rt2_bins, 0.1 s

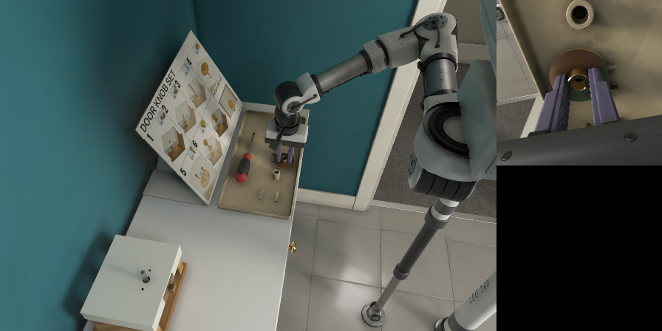R 553 -246 29, 0 0 -100, 100 0 0, 21. Base. Camera 492 546 926, 13 -63 -76, -98 -19 -1

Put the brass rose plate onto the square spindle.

0 132 136 138 128 128 121 255 128 128 128
